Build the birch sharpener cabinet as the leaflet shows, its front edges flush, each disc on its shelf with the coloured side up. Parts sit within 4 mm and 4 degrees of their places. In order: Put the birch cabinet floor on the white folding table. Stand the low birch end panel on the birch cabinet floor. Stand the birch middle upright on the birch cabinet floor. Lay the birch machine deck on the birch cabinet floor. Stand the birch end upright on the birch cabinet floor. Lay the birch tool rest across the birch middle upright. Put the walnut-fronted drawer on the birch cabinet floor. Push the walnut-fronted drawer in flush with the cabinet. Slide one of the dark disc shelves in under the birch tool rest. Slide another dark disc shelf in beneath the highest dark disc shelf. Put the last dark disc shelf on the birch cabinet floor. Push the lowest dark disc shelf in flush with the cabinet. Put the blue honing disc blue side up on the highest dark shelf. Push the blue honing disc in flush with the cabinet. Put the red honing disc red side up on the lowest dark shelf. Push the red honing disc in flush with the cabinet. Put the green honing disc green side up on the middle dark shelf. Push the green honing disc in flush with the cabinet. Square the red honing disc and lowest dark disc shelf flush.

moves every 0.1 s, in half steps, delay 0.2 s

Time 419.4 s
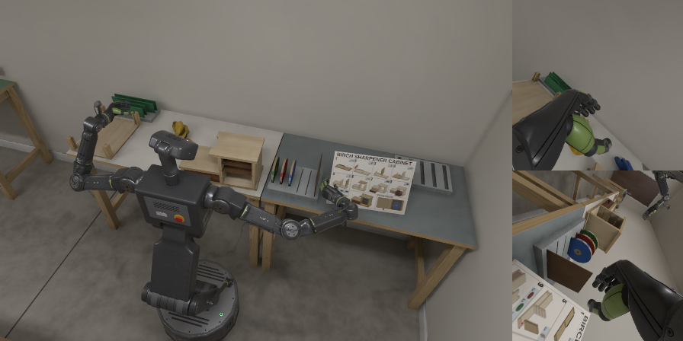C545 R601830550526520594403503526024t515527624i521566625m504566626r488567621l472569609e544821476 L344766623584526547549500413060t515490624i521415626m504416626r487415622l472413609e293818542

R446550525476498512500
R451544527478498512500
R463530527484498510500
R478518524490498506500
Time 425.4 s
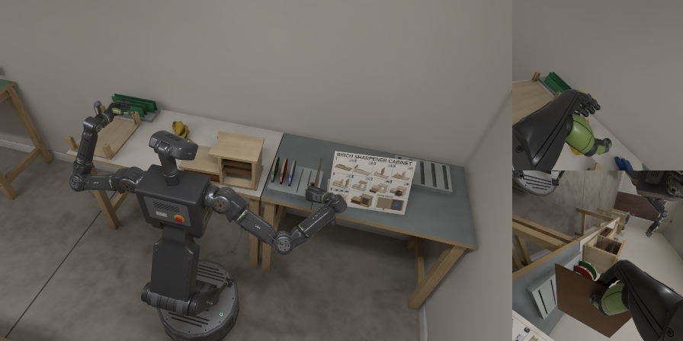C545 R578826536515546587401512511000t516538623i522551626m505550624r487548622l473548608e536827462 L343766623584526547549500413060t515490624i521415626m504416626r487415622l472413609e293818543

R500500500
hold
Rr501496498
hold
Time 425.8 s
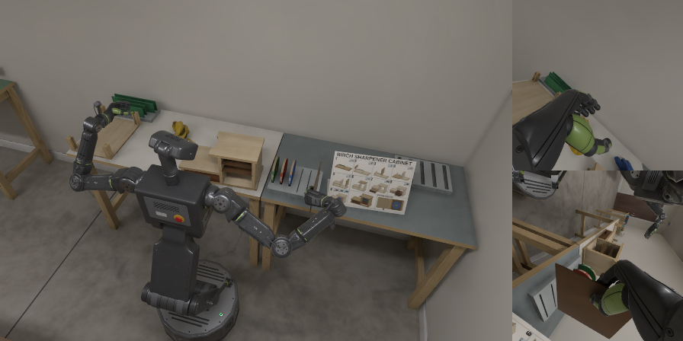C545 R576826532515546588401511511000t517538623i522551626m505550624r488547621l473548608e534827459 L343766623584526547549500413060t515490624i521415626m504416626r487415622l472413609e293818542

hold
R498498502
hold
R500498502
R500498502
hold
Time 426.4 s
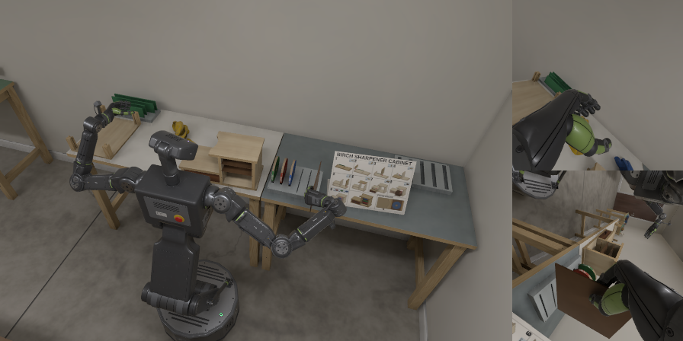C545 R576826532515546587401511511000t517538623i522551626m505550624r488547622l473548608e534827459 L343766623584526547549500413060t515490624i521415626m504416626r487415622l472413609e293818542

R498498500500500498500
R498502496498498492500
R496504490496496484500e496490482
R494506486492496476500e491486472
R494508482489494472500e490492476
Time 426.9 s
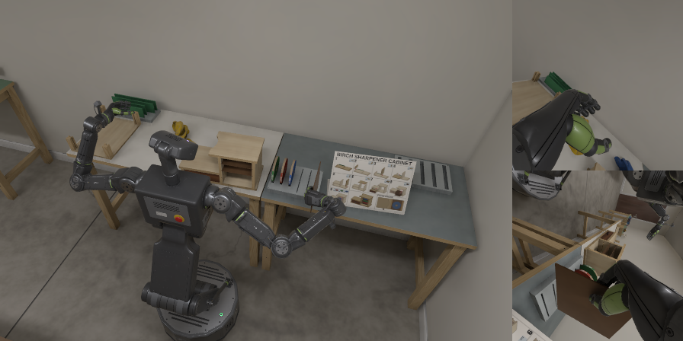C545 R576827531516547587402517509000t517538623i522551626m505550624r488547622l473548608e534826457 L344766623584526547549500413060t515490624i521415626m504416626r487415622l472413609e293818542

R494510480489492468500t502532484r500495497
R494512480489492468500
R494512480489492468500
R494512480489492468500
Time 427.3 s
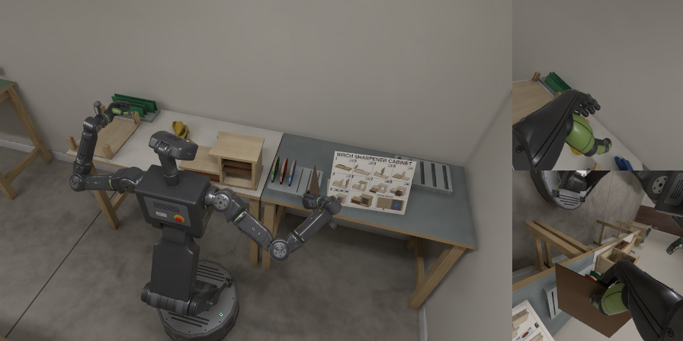C545 R575829527522549584407537503000t517538623i522551626m505550624r488547621l473548608e532825454 L343766623584526547549500413060t515490624i521415626m504416626r487415622l472413609e293818543

R494512480487492466500
R494512480487492466500
R494512480489492468500
R494512480489494468500r502494497
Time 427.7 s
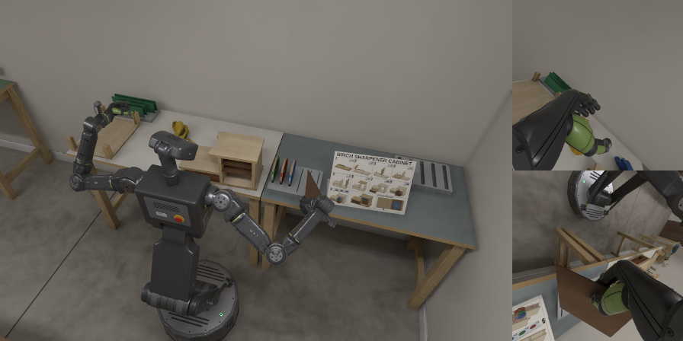C545 R574833523530550581420559493000t517538623i522551626m505550624r487547621l473548608e528826450 L343766623584526547549500413060t515490624i521415626m504416626r487415622l472413609e293818543

R496512480489494468500
R496512480489492468500
R494512480487492468500m500494497r501496498
R494512480487492468500
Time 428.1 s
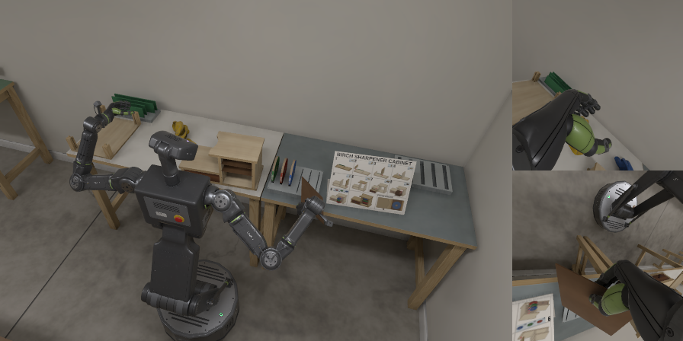C545 R574836518538548579437576484000t517538623i522551626m505550624r488547621l473548608e523829445 L343766623584526547549500413060t515490624i521415626m504416626r487415622l472413609e293818543

R494512480489492466500
R494512480489492466500e460522485
R496512480489494468500e460522487
R496514482489494468500
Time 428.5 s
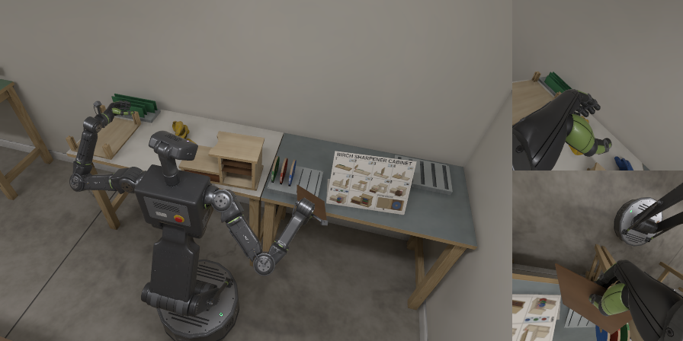C545 R573839513544545578459587473000t517538623i522551626m505550624r488547621l473548608e516831441 L343766623584526547549500413060t515490624i521415626m504416626r487415622l472413609e293818543

R494514480489492468500
R494512480489492468500
R496512480489494470500
R496512482489494472500
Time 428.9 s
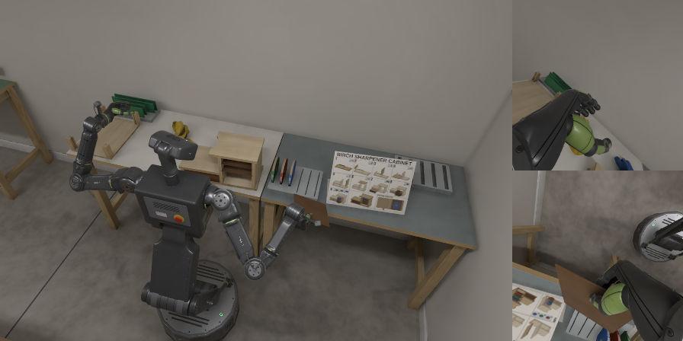C545 R572843508551538577486592463000t517538624i522551626m505550624r488547621l473548608e503836436 L343766623584526547549500413060t515490624i521415626m504416626r487415622l472413609e293818542

R496508488492494478500
R498506494496496486500
R500502498498500494500
hold
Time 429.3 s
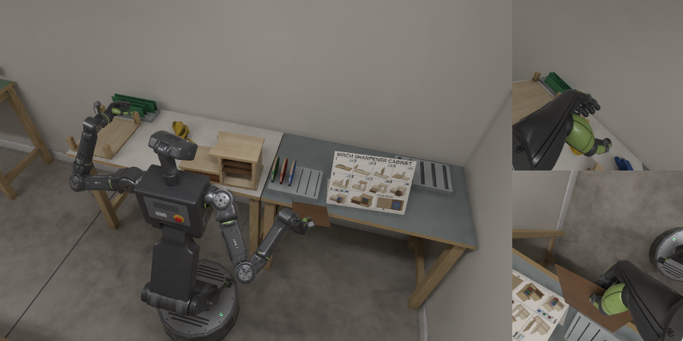C545 R571845505554534577503591458000t517538624i522551626m505550624r488547621l473548608e495839434 L343766622584526547549500413060t515490624i521415626m504416626r487415622l472413609e293818542

R502500502500500500500
hold
hold
R500498500
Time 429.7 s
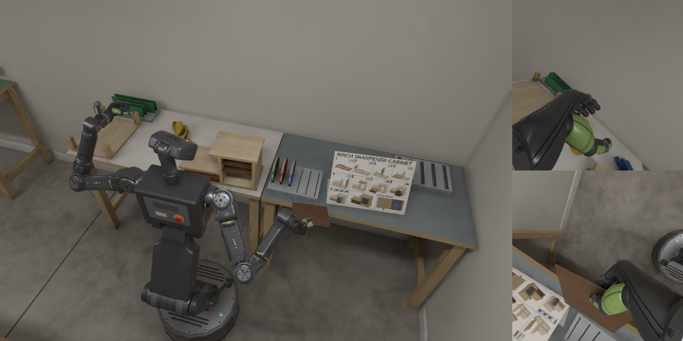C545 R571845505555534577504590457000t517538624i522551626m505550624r488547621l473548608e495839434 L343766623584526547549500413060t515490624i521415626m504416626r487415622l472413609e293818542

Rt501533483
B500503500
B501509500
B502516500
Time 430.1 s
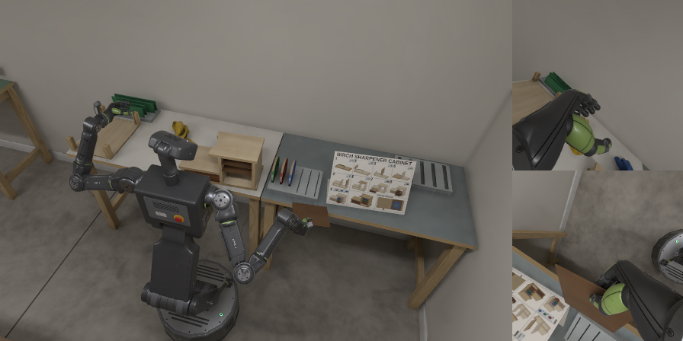C545 R571845505555534577504590457000t516538624i522551626m505550624r488547621l473548608e495839434 L343766623584526547549500413060t515490624i521415626m504416626r487415622l472413609e293818543

B503524500
B504532500
B505539500
B506545499
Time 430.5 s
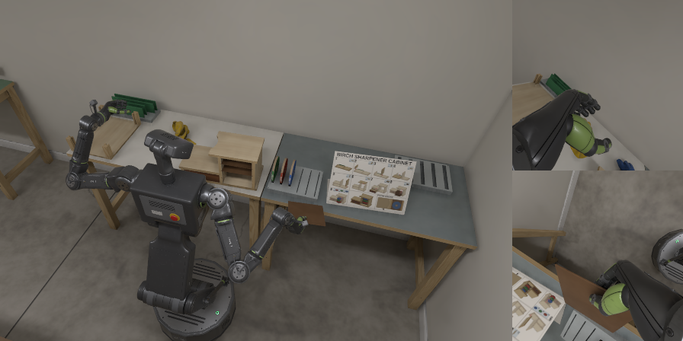C545 R564845508554534577503590458000t516538624i522551626m505550624r488547621l473548608e488839436 L336765625584526547549501413060t515490624i521415626m504416626r487415622l472413609e287818545

B506550499
B507554500
B507558500
B508560500
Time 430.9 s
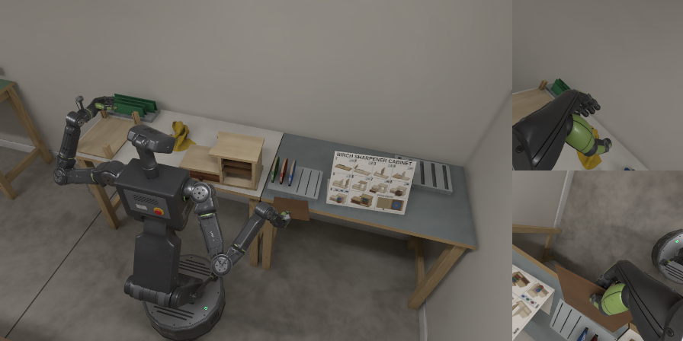C545 R544845515555534577503590457000t516538624i522551626m505550624r488547621l473548608e470839443 L317766634584526547549500413060t515490624i521415626m504416626r487415622l472413609e269818553

B508562500
B508563500
B507563499
B507560499
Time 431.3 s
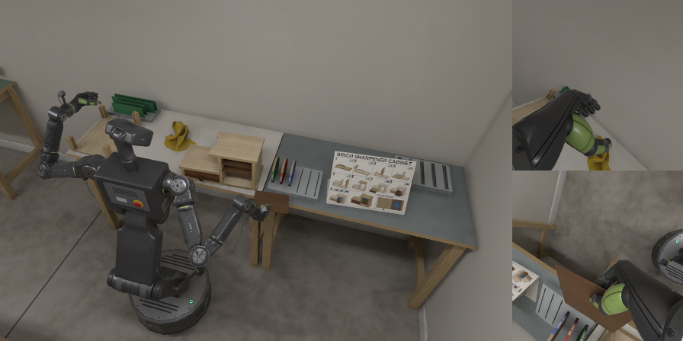C545 R519845526555534577504590457000t516538624i522551626m505550624r488547621l473548608e446839454 L292766644584526547549500413060t515490624i521415626m504416626r487415622l472413609e244818563

B507558500
B507555500
B507551500
B506547499
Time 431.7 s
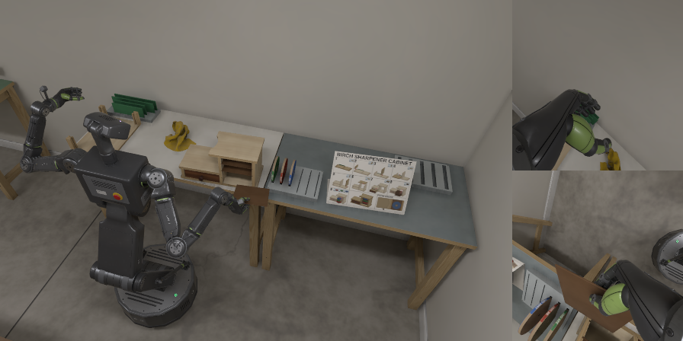C545 R491844537555534576504590457000t516538624i522551626m505550624r488547621l473548608e415839466 L264766656584526547549500413060t515490624i521415626m504416626r487415622l472413609e214818576

B505541500
B504534500
B503526500
R506502500 B502519499
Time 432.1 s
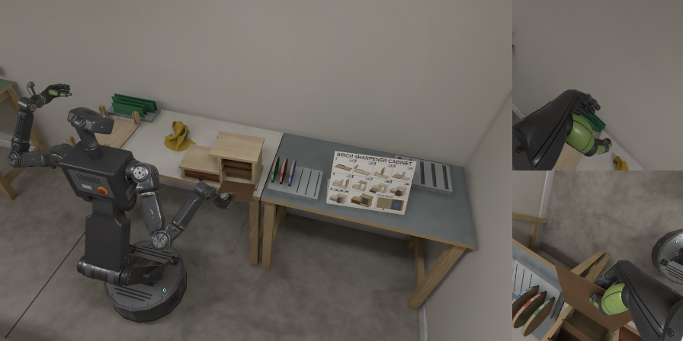C545 R475844544555534576504590457000t516538624i522551626m505550624r488547621l473548608e401839472 L248766662585526547548500413060t515490624i521415626m504416626r487415622l472413609e200817582

B502512500
hold
hold
hold
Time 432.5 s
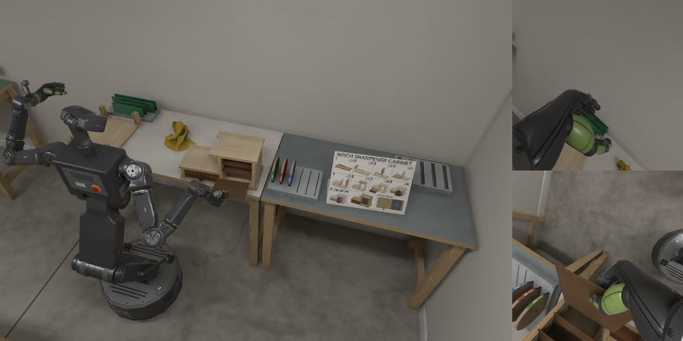C545 R468845547555534576504590457000t516538624i522551626m505550624r488547621l473548608e393839476 L241766665585526547548500412060t515490624i521415626m504416626r487415622l472413609e191817585

hold
hold
hold
hold
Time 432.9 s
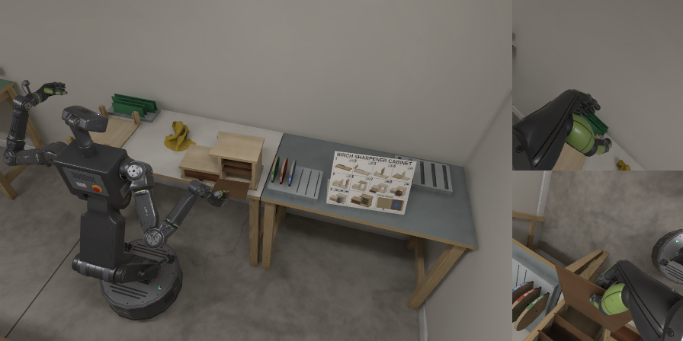C545 R469845546555534576503590457000t516538624i522551626m505550624r488547621l473548608e393839475 L242766665584526547548500412060t515490624i521415626m504416626r487415622l472413609e191818585

hold
hold
R506502496500498502500e500506504
R510506494500496502500e500510508
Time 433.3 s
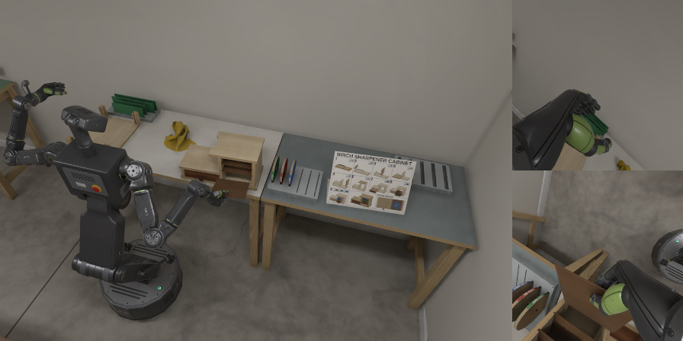C545 R469845546555534576504590457000t516538624i522551626m505550624r488547621l473548608e393839475 L242766665585526547548500413060t515490624i521415626m504416626r487415622l472413609e191818585

R508504496500496502500e500508506
R504500500500498500500
hold
hold
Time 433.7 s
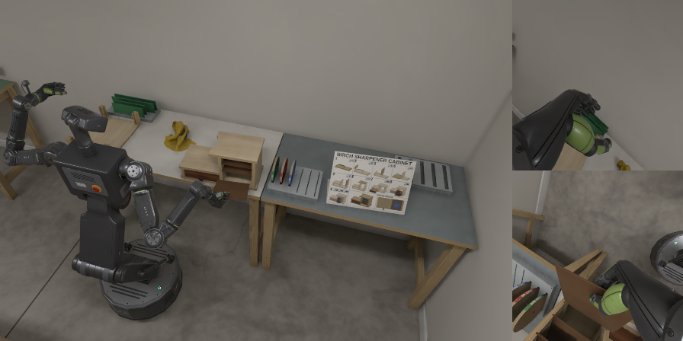C545 R470846545552535578503590457000t516538624i522551626m505550624r488547621l473548608e393840476 L242766665585526547548500413060t515490624i521415626m504416626r487415622l472413609e191818585

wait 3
R502500502
hold
hold
R500498504494502498500
R498498506486504494500
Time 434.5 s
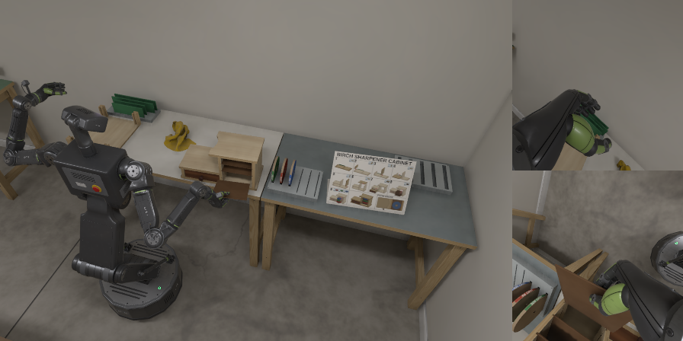C545 R470846545553535578504590457000t516538624i522551626m505550624r488547621l473548608e393840477 L242766665584526547548500413060t515490624i521415626m504416626r487415622l472413609e191818585

R496500506484504492500
R496500506486504494500
hold
R500498502498502500500
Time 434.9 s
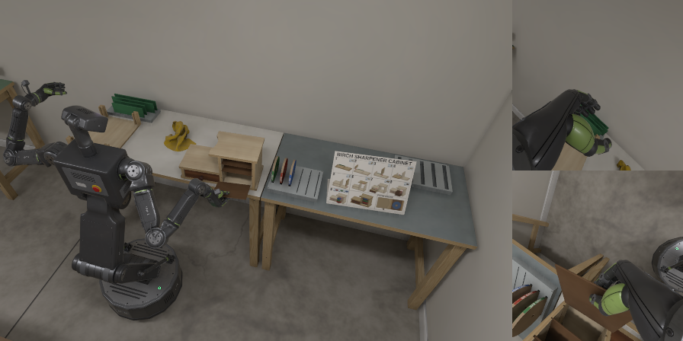C545 R470846546556540573506586448000t516538624i522551626m505550624r488547621l473548608e395838476 L242766665584526547548500413060t515490624i521415626m504416626r487415622l472413609e191818585

hold
Rt500533483m500495497
hold
hold
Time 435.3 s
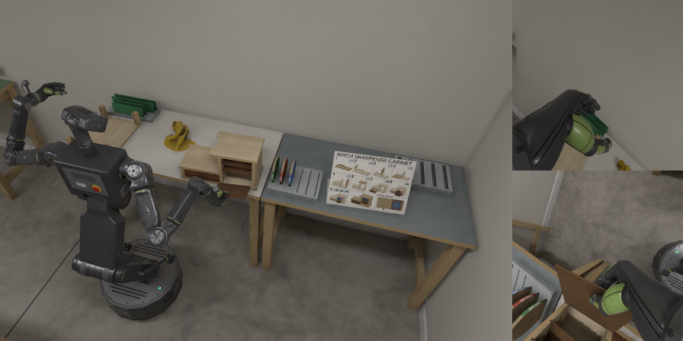C545 R470846546557541571506584446000t516538624i522551626m505550624r488547621l473548608e396838476 L242766665584526547548500413060t515490624i521415626m504416626r487415622l472413609e191818585

R502500500500500498500
hold
hold
R500498502
